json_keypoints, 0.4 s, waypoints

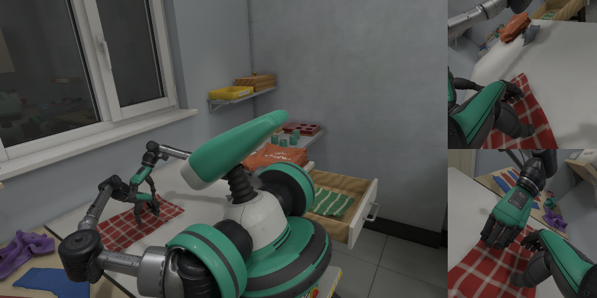R 688 -43 867, -8 1 -100, 9 100 1, 66, tips 14 7 125, 21 88 126, 4 88 125, -13 88 122, -27 88 109. L 601 16 832, 0 -1 -100, 4 100 -1, 63, tips 15 -8 125, 21 -86 126, 4 -86 126, -13 -86 122, -28 -89 109. Base. Camera -257 531 1442, 60 -72 -35, -79 -61 -9
{"right": {"points": [697.3, -45.2, 987.0, 684.5, -86.1, 867.0, 691.9, -0.8, 867.7], "thumb": [14.5, 6.9, 124.6], "index": [21.1, 87.5, 125.5], "middle": [3.8, 87.6, 125.5], "ring": [-12.7, 87.6, 122.0], "little": [-27.1, 88.5, 108.9]}, "left": {"points": [600.3, 17.2, 952.3, 602.3, 57.3, 831.8, 598.8, -25.5, 832.8], "thumb": [14.9, -7.9, 124.8], "index": [21.0, -85.6, 125.5], "middle": [4.2, -86.0, 125.8], "ring": [-12.7, -86.2, 121.6], "little": [-27.9, -88.7, 109.0]}, "base": [0.0, 0.0, 0.000]}

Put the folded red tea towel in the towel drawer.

{"right": {"points": [701.5, -56.7, 980.9, 686.3, -105.5, 860.6, 699.2, -2.3, 862.0], "thumb": [14.6, -2.9, 124.6], "index": [21.1, 96.2, 125.5], "middle": [3.8, 96.2, 125.5], "ring": [-12.7, 97.2, 122.0], "little": [-28.1, 97.1, 105.8]}, "left": {"points": [608.5, 17.5, 931.4, 612.5, 68.2, 810.8, 604.9, -35.8, 811.9], "thumb": [14.9, 2.8, 124.8], "index": [21.0, -96.3, 125.5], "middle": [4.1, -96.7, 125.8], "ring": [-12.8, -97.1, 121.6], "little": [-27.9, -97.4, 105.9]}, "base": [0.2, 0.2, 0.000]}
